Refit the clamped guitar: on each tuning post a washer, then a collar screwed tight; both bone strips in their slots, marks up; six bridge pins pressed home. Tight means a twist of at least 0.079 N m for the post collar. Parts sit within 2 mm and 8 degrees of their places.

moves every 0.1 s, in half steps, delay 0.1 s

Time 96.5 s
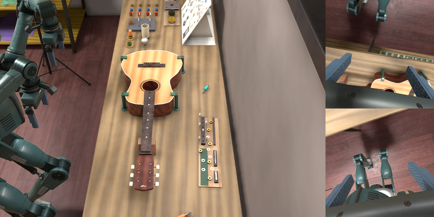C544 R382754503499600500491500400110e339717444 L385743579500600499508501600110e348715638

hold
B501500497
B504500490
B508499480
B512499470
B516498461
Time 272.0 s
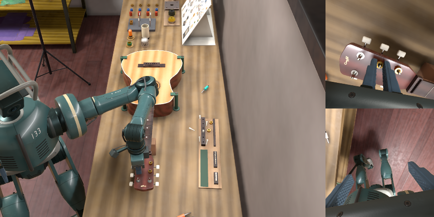C544 R357754423500600501412500452110e285718427 L469809481500600500498500600013e477767554

L500500500500584500500
L500500500500556500500
L500500500500540500500
L500500500500538500500
L500500500500538500500
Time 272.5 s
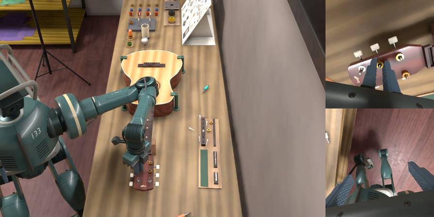C544 R357754423500600501412500452110e285717427 L469809481500600500562500578013e477768554

L500500500500542500500
L500500500500568500500
L500500500501588498500
L500500500501564498500
hold
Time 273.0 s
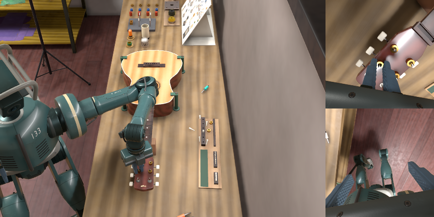C544 R357754423500600501412500452110e285717427 L469809481500600500594500535013e477767554

hold
hold
L500500500500482500512
L500500500500456500500e501504498
L500500500500422500500
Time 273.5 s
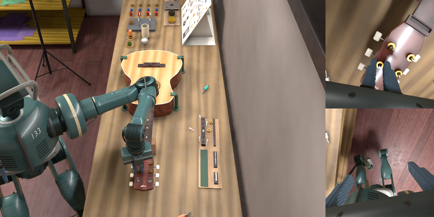C544 R357754423500600501412500452110e285717427 L469809481500600500596500529019e477767554

L500502500500396500500
L500500500500382500500
L500500500500380500500
L500500500500378500500
L500500500500378500500e501504498
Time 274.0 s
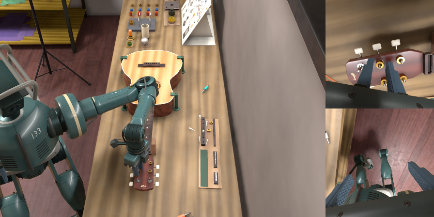C544 R357754423500600501412500452110e285717427 L469809481500600500536500593025e477767554

L500500500500378500500
L500500500500378500500
L500500500500378500500
L500500500498378499500
L500500500498378499500
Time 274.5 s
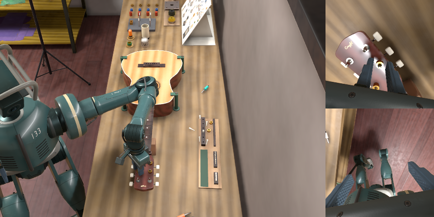C544 R357754423500600501412500452110e285718427 L469809481500600500433500574025e477767554

L500500500500380500500
L500500500500380500500e502504501
L500500500498378499500
L499500502500378500500
L500500500500378500500
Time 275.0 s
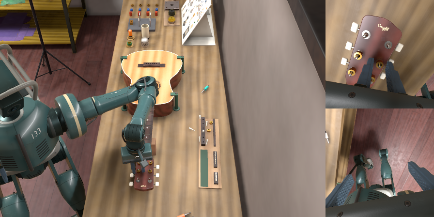C544 R357754423500600501412500452110e285717427 L469809481500600500404500472025e477767554

L500500500500380500500
L500500500498378499500
L500500500498380499500e500502500
L500500500500378500500
L500500500500378500500
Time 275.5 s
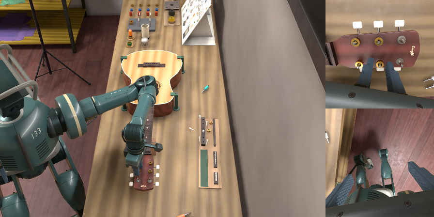C544 R357754423500600501412500452110e285717427 L469809481501600500482500402025e477767555

L500500500500378500500
L500500500500378500500e502506501
L500500500500386500500
L500500500500428500500
hold
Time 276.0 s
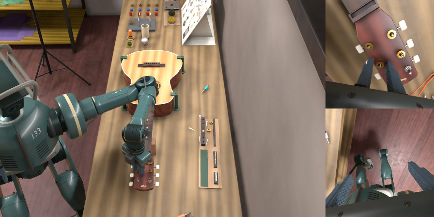C544 R357754423500600501412500452110e285717427 L469809481500600500579500439025e477767554

hold
hold
L500500500500520500483
L500500500500542500500
L500500500500574500500
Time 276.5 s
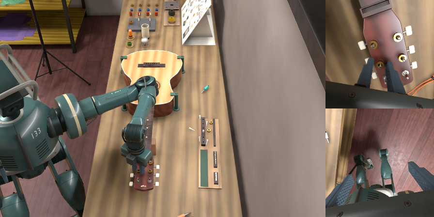C544 R357754423500600501412500452110e285717427 L469809481500600500583500444024e477767554

L500500500500600500500
L500500500500612500500
L500500500500614500500
L500500500502614501500
L500500500502608501504
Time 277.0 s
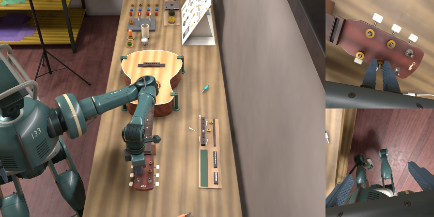C544 R357754423500600501412500452110e285717427 L469809481500600500511500401013e477766555

L500500500500582500500
L500500500500556500500e501506498
L500500500500542500500
L500500500500538500500
L500500500500538500500
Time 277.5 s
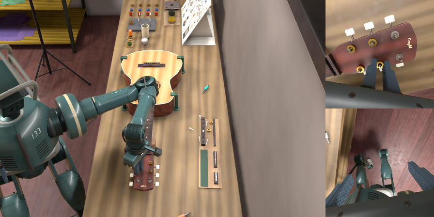C544 R357754423500600501412500452110e285718427 L469809481500600500445500416013e477767554

L500500500500542500500
L500500500500568500500
L500502500500596500500
L500502500500610500500
L500502500500614500500
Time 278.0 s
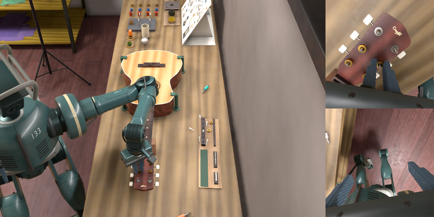C544 R357754423500600501412500452110e285718427 L469809481500600500409500458013e477767554

L500502500500614500500e501506498
L500502500500614500500
L500502500500614500500
L500502500500610500500
L500502500500584500500
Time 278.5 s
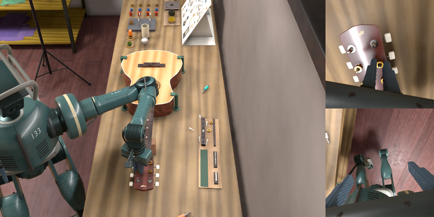C544 R357754423500600501412500452110e285718427 L469809481500600500412500548013e477767554

L500502500500554500500
L500502500500540500500
L500502500500538500500
L500502500500538500500
L500502500500542500500
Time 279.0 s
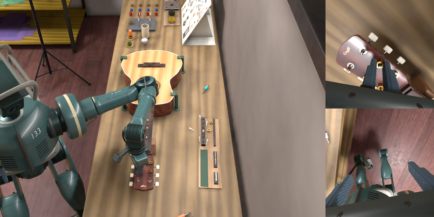C544 R357754423500600501412500452110e285718427 L469809481500600500460500592013e477767554

L500502500500568500500
L500502500501596498500e502506497
L500502500501610498500
L500502500502612501500
L500502500502614501500
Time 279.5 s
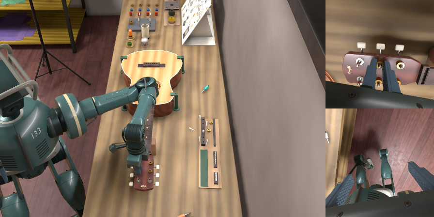C544 R357754423500600501412500452110e285717427 L469809481500600499529500596013e477768554

L500502500501614498500
L500502500501614498500
L500502500500606500500
L500502500500568500500
L500502500501526498500
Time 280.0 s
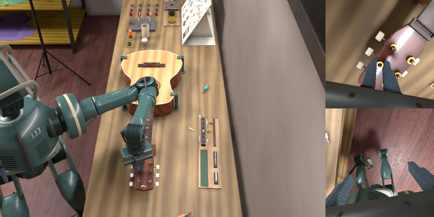C544 R357754423500600501412500452110e285717427 L469809481500600500597500526013e477768554

hold
hold
L500502500500480500512
L500502500500456500500
L500500500500422500500e501504498
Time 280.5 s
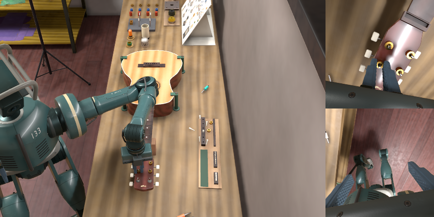C544 R357754423500600501412500452110e285717427 L469809481500600500598500519017e477767554

L500498500500394500500
L500500500500380500500
L500500500498380499500
L500500500498378499500
L500500500500378500500
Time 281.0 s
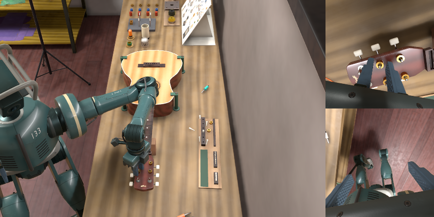C544 R357754423500600501412500452110e285717427 L469809481500600500545500589025e477767554

L500500500500378500500e501502498
L500500500500378500500
L500500500500378500500
L500498500498378499500
L500500500498380499500
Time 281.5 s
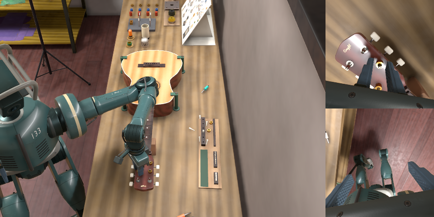C544 R357754423500600501412500452110e285717427 L469809481500600500449500586025e477767554

L500500500497378501500
L500500500499378502500e500504500
L500500500500378500500
L500502500500380500500
L500500500500378500500
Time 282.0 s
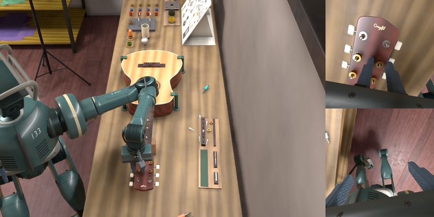C544 R357754423500600501412500452110e285718427 L469809481500600500402500482025e477767554

L500500500500378500500
L500500500500380500500
L500500500500378500500e501504498
L500500500500378500500
L500500500500380500500
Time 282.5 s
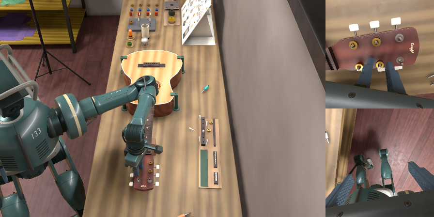C544 R357754423500600501412500452110e285718427 L469809481500600500473500404025e477767554

L500498500498378499500
L500500500500378500500
L500500500500386500500
L500500500500428500500
L500500500500472500500
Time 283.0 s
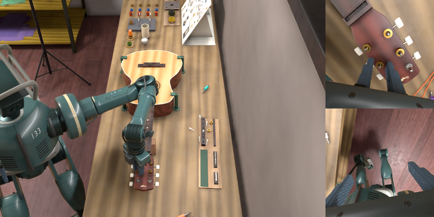C544 R357754423500600501412500452110e285718427 L469809481500600500572500431025e477766555

hold
hold
L500500500500520500483
L500500500500544500500e501504498
L500500500500570500500
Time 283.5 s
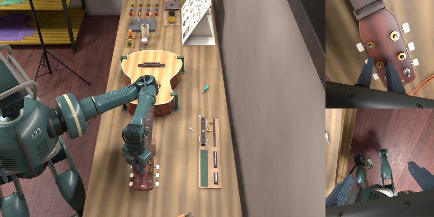C544 R357754423500600501412500452110e285718427 L469809481500600500577500436023e477766555

L500502500500592500500
L500502500500604500500
L500502500500602500495
L500502500500576500500
L500502500500550500500e501506498
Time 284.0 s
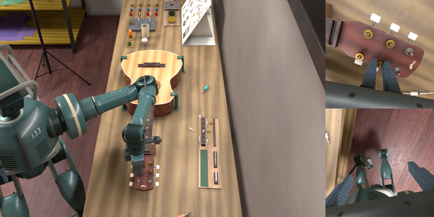C544 R357754423500600501412500452110e285717427 L469809481500600500508500400014e477766555

L500502500500538500500
L500502500501536498500
L500502500501536498500
L500502500500538500500
L500502500502562501500
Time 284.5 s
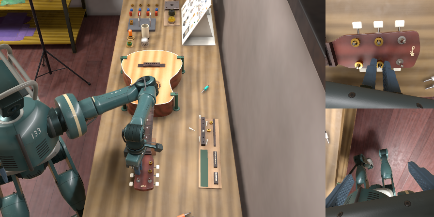C544 R357754423500600501412500452110e285717427 L469809481500600500472500404014e477767555

L500502500502588501500
L500502500500604500500
L500502500500608500500
L500502500500608500500e501506498
L500502500501602498500
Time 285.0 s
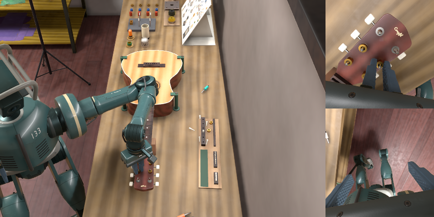C544 R357754423500600501412500452110e285717427 L469809481500600500416500446014e477767555

L500502500501576498500
L500502500500550500500
L500502500500538500500
L500502500500534500500
L500502500500534500500
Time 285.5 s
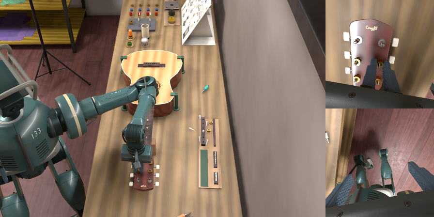C544 R357754423500600501412500452110e285718427 L469809481500600500401500513014e477767554

L500502500500540500500
L500502500500564500500
L500502500500588500500
L500502500500602500500
L500502500500606500500e501506498
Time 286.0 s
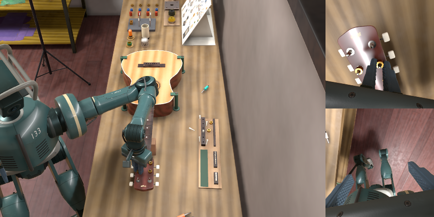C544 R357754423500600501412500452110e285718427 L469809481500600500423500563014e477767554

L500502500500606500500
L500502500500606500500
L500502500500606500500
L500502500500606500500
L500502500500606500500
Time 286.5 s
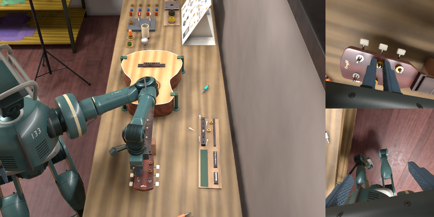C544 R357754423500600501412500452110e285718427 L469809481500600500509500600014e477768554

L500502500500604500500
L500502500501604498500
L500502500501602498500e502506497
L500502500500578500500
L500502500500548500500
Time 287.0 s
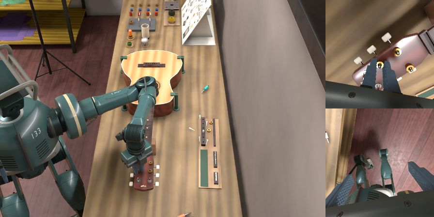C544 R357754423500600501412500452110e285718427 L469809481500600500586500551014e477768554

L500502500500522500500
hold
hold
L500502500500480500512
L500502500500456500500
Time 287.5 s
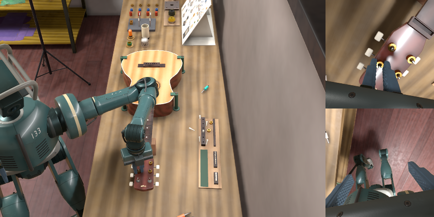C544 R357754423500600501412500452110e285717427 L469809481500600500595500530014e477768554

L500502500500422500500
L500498500500396500500
L500500500500384500500
L500500500500380500500
L500500500500380500500
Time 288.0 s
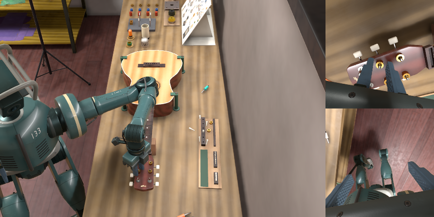C544 R357754423500600501412500452110e285717427 L469810481500600500550500586026e477768554

L500498500500380500500
L500500500500382500500e501504498
L500500500498380499500
L500502500500380500500
L500500500500388500500
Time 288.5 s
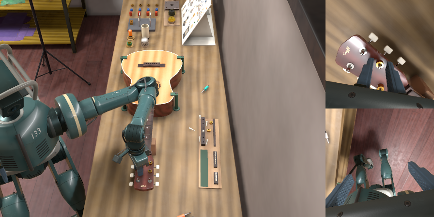C544 R357754423500600501412500452110e285717427 L469810481500600500447500585026e477768554

L500500500500428500500
hold
hold
hold
L500500500500520500483
